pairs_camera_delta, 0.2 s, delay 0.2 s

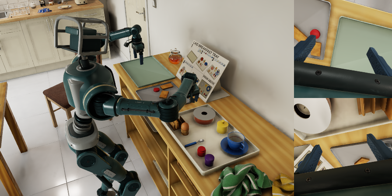R 235 25 1507, 7 59 80, -94 31 -15, 97. L -59 -267 1807, 6 84 54, -38 -48 79, 110. Base. Camera 976, -6 -84 -55

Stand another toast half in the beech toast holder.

R: position x=+29 y=-37 z=+115 rotation rx=+17.5 ry=+6.8 rz=+11.9 | L: position x=+0 y=+0 z=+0 rotation rx=-0.1 ry=+0.0 rz=+0.0 | base forward=+0 left=+0 turn_left=+0.0
